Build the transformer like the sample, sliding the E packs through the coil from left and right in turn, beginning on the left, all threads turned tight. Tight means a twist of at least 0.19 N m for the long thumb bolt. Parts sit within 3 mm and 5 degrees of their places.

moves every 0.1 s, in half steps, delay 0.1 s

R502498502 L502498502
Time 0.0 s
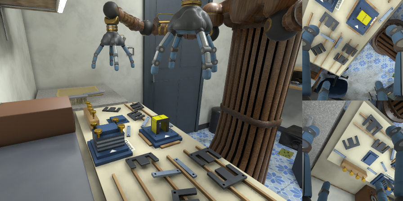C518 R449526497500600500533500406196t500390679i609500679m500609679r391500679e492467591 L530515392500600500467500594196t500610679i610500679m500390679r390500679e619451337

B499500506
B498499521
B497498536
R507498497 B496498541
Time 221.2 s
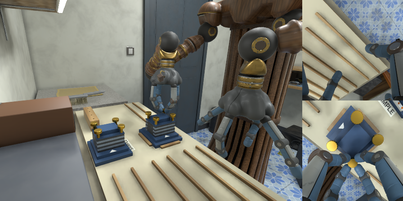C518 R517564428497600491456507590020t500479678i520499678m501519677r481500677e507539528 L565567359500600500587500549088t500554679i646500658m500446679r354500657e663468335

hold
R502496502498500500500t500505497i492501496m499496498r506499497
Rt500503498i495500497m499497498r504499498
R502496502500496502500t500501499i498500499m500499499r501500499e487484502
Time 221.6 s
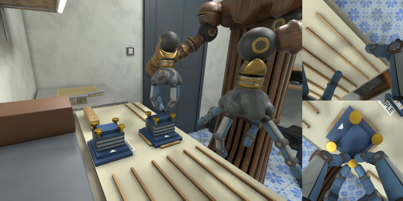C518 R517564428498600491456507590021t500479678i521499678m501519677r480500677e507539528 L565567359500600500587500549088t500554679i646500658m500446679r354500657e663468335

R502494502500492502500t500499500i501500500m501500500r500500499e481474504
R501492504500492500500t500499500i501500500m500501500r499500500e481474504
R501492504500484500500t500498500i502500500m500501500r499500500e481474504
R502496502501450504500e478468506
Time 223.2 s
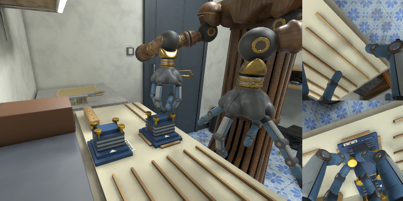C518 R517563427497599490470490405026t500477678i523499678m500522677r478500677e490508533 L565567359500600500587500549088t500554679i646500658m500446679r354500657e663468335

R501498504502404509500
R501498504502404509500r499500500
R502498502504404509500t500499501i501500501m500502501r498500501e493468495
R500498502502404509500t500498501i502500501m500502501r497500501
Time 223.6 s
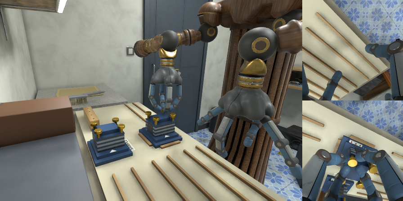C518 R517563427497600491543493410028t500476678i524499679m500523678r477500678e488500533 L565567359500600500587500549088t500554679i646500658m500446679r354500657e663468335

R502498502502404509500m500502501
R502498502502404509500m500502501r498500501e495470495
R501498504502404511500
R501498504502402511500
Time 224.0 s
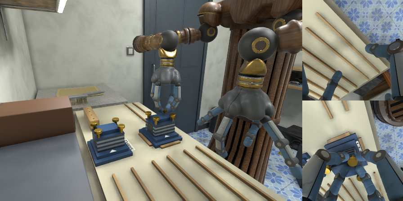C518 R517563428497600491589498454031t500475679i525499679m500525679r475500679e486494533 L565567359500600500587500549088t500554679i646500658m500446679r354500657e663468335

R502498502502404509500e497474495
R502498502502406509500
R500498502502408509500
R502498502502408509500e499482494
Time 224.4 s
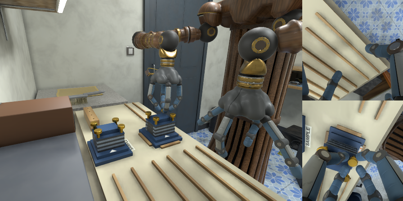C518 R517563427497600491597505524031t500475679i525499679m500525679r475500679e486489533 L565567359500600500587500549088t500554679i646500658m500446679r354500657e663468335

R502498502502408509500
R501498504502408509500e499478496
R501498504500408508500
R502498502500408508500
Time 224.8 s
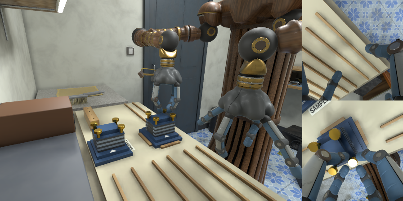C518 R517563428498600491550509586031t500475679i525499679m500525679r475500679e485484533 L565567359500600500587500549088t500554679i646500658m500446679r354500657e663468335

R502498502502408509500e499480496
R500498502502416509500t500503500i496501500m500497500r503500500
R499502504501450506500t500509500i491501500m500491500r509500500
R501506504500486502500t500503500i498500499m500498499r502500499
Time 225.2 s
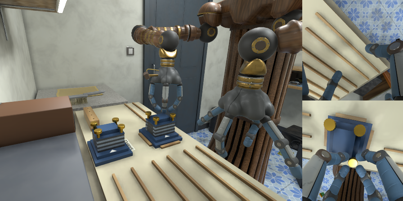C518 R517563427497600491503509600025t500478679i522500679m500522679r477500679e485481532 L565567359500600500587500549088t500554679i646500658m500446679r354500657e663468335

R501504504500504500500t500504498i493500497m500493497r507500497
R502502502498516498500t500507496i489500494m499489494r511500494
R502500502497548493500t500510494i486500492m499487493r514501493
R502498502498578491500r513500493e503518496
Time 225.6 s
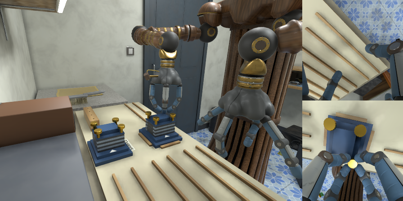C518 R517564428498600490528510595020t500480678i519499678m501520678r480500678e485483533 L565567359500600500587500549088t500554679i646500658m500446679r354500657e663468335

R502498502498592491500t500508495i487501493
R502498502498594491500e503520496
R502498502498594491500
R502498502498592491500i488501494e502520498
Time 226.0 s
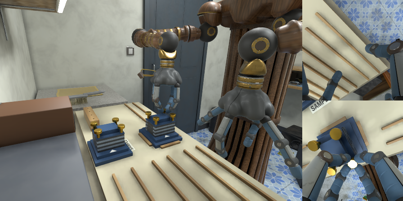C518 R517564428497600491584507553020t500480678i519500678m501520678r480500678e486487533 L565567359500600500587500549088t500554679i646500658m500446679r354500657e663468335

R502498502496592491500
R502498502496594491500e502518500
R502498502498594491500
R502498502498592491500
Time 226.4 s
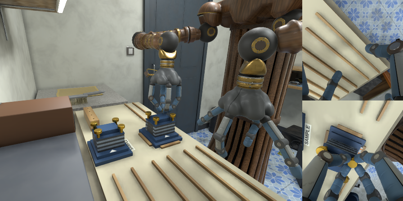C518 R517564428497600491599501485020t500481677i519500677m501520678r480500678e486491533 L565567359500600500587500549088t500554679i646500658m500446679r354500657e663468335

R502498502496592491500
R502498502496592491500e507528497
R502498502498594491500
R502498500496594491500e507528497
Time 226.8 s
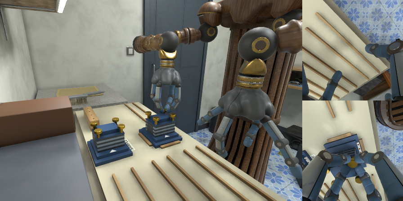C518 R517564428497600491571496430020t500481677i519500677m501520678r480500678e487497533 L565567359500600500587500549088t500554679i646500658m500446679r354500657e663468335

R502498500496594491500
R502498502496596491500e506528501
R502498502496598491500
R500498500496598491500t500506497i488501494m498486493r514499492
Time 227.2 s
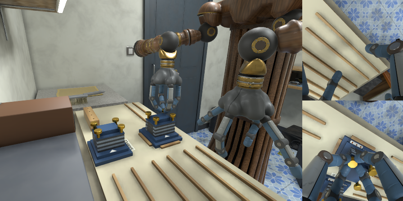C518 R517564428497600491505491401020t500481677i519500678m501521678r480500678e489504533 L565567359500600500587500549088t500554679i646500658m500446679r354500657e663468335

R500498500496596491500e511534496
R502498502496596491500
R500498502496598491500e513534496
R500498502496598491500
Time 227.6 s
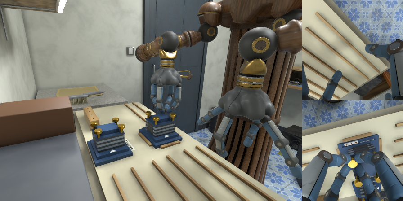C518 R517564428498600491436491424020t500481677i520500678m500520678r480499678e491511533 L565567359500600500587500549088t500554679i646500658m500446679r354500657e663468335

R502498502496598491500
R502498502498596491500e516536493
R502498502498596491500
R502498502496598491500r512500494e518538493
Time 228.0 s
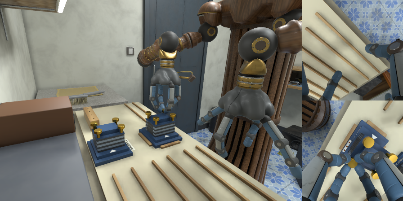C518 R517564428498600491401497488020t500480677i520500678m500520678r480499677e495520532 L565567359500600500587500549088t500554679i646500658m500446679r354500657e663468335

R502498502495598493500
R502498502497598493500e522540490
R502498502496600491500
R502498502496602491500e527542489
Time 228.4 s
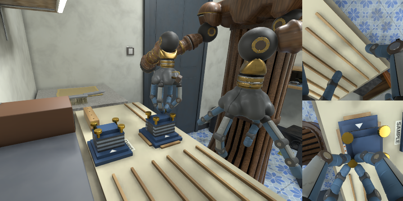C518 R517564428497600491420503559020t500480677i520500678m500520678r480499678e500530530 L565567359500600500587500549088t500554679i646500658m500446679r354500657e663468335

R502498502496598491500
R502498502497562495500
R502498502498522500500
R502498502500504500500
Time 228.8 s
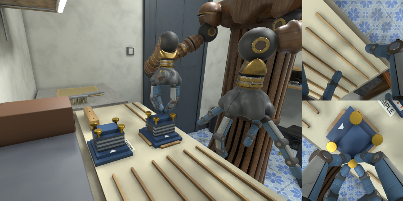C518 R517564428497600490457507590020t500480678i520500678m500519678r480499678e504536529 L565567359500600500587500549088t500554679i646500658m500446679r354500657e663468335

hold
Rt500506497i490501495m499490495r510501495
R502496502500496502500t500502499i496500498m500496498r504500498
R502496502500492502500t500499500i501500500m500501500r499500500e494490501
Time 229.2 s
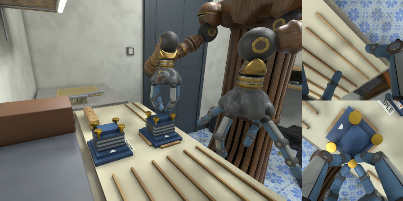C518 R517564428497600491456507589021t500479678i520500678m500520678r480499678e504535528 L565567359500600500587500549088t500554679i646500658m500446679r354500657e663468335

R502494502498492500500t500499500i501500500m500501500r499500500e494488501
R502492502498488500500t500498500i502500500m500501500r498500500
R502494502501456504500t500498500i502500500m500501500
R502498502502420509500r499500500e477464506
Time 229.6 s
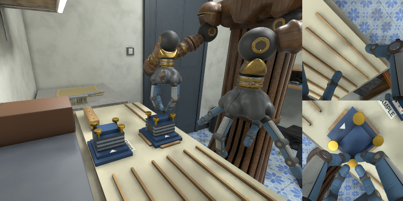C518 R517563427497600491434505575026t500477678i522500679m500522679r478499678e502532529 L565567359500600500587500549088t500554679i646500658m500446679r354500657e663468335

R500498502502402511500m500501499r499500500
R499498504502398509500e472454509
R501498504502400509500
R501498504502402509500i502500500m500501500e478458506
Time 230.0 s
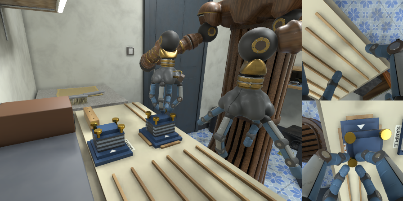C518 R517563428497599490401498517027t500477678i523500679m500523678r477499678e496523531 L565567359500600500587500549088t500554679i646500658m500446679r354500657e663468335

R502498502502402509500t500499500m500502501r498501500
R500498502502404509500t500498501i502500500r498501501e483460505
R499498504502404509500m500502501
R501498504502402509500
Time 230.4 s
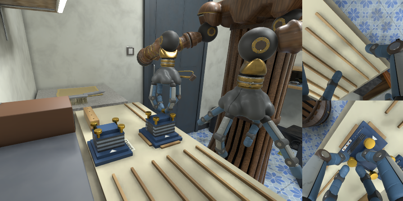C518 R517563428497599490417492446030t500475679i525500679m500525678r475499679e492514533 L565567359500600500587500549088t500554679i646500658m500446679r354500657e663468335

R502498502502402509500e486462499
R502498502502404509500
R502498502502404509500
R502498502502402509500e490464498
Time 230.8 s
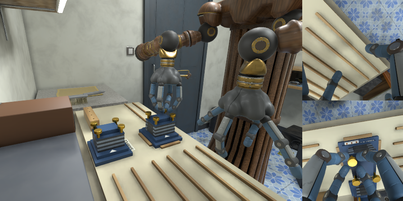C518 R518563428497599490476490403031t500475679i525500679m500525679r475500679e489507534 L565567359500600500587500549088t500554679i646500658m500446679r354500657e663468335

R500498502502402511500
R501498504502404509500
R501498504502404509500e494472497
R500498502502404509500
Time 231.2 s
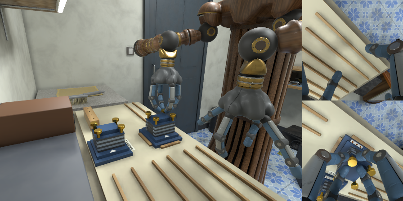C518 R517563428498599490549493413031t500475679i525500679m500525679r475500679e487499534 L565567359500600500587500549088t500554679i646500658m500446679r354500657e663468335

R502498502502406509500e495470493
R502498502502408511500
R502498502502408511500
R501498504502406509500e497474495
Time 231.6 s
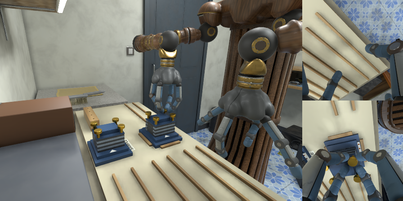C518 R517563427497600491594500467031t500475679i525500679m500525679r475500679e486494533 L565567359500600500587500549088t500554679i646500658m500446679r354500657e663468335

R499498504502406509500
R502498502502408509500
R502498502502408509500e500480492
R502498502502408509500
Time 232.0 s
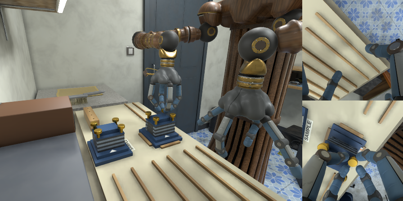C518 R517563427497600491593506537031t500475679i525500679m500525679r475500679e486488533 L565567359500600500587500549088t500554679i646500658m500446679r354500657e663468335

R501498504502408509500e499480494
R502498502502406509500
R502498502500406508500e498480498
R499498504500408508500
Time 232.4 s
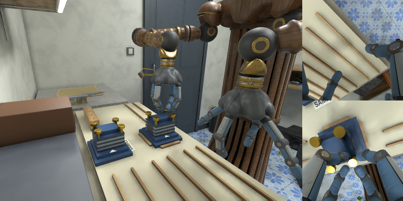C518 R517563427497600491545509589031t500475679i525500679m500525679r475500679e485483532 L565567359500600500587500549088t500554679i646500658m500446679r354500657e663468335

R499498504502410509500t500501500i499500500m500499500r501500500
R502500502501436506500t500507500i493500500m500494500r507500500
R502504502500474502500t500511500i489500500m500489500r511500500
R501504504500498500500t500503498i496500498m500496498r505500498
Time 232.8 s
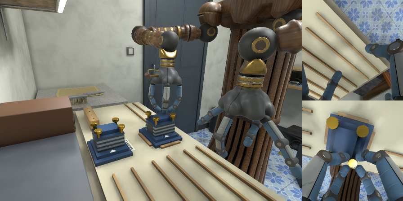C518 R517564427497600490500510600022t500480680i521500680m500521679r479500680e485482532 L565567359500600500587500549088t500554679i646500658m500446679r354500657e663468335

R501502504500506500500t500505496i492500495m500491495r509500495
R502502502498534498500t500509493i486500491m500486491r514501491e500504498
R502500502497570493500t500510495i486501492
R502498502498590491500r513500493e503518496
